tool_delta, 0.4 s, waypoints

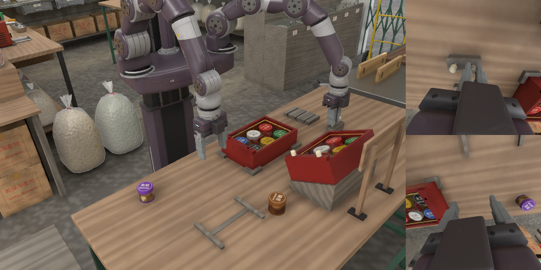R -10 587 869, 1 100 1, -77 1 -64, 74. L 467 677 1156, 0 100 -1, -85 -1 -53, 14. Base. Camera 731, -3 52 85, 100 7 0

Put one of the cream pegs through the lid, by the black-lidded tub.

R519588500499500500500 L500501500500500500486 B500500500
